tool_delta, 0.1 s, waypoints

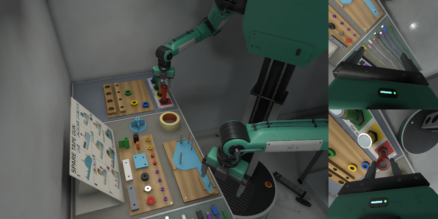R 7 812 1133, 1 100 0, 98 -1 -17, 41. L 186 675 423, 0 100 0, 82 0 -57, 110. Base. Camera 929, 1 66 75, 100 -1 0

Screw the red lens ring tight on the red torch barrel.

R498500501501500554493 L500499500500500500500 B500500500
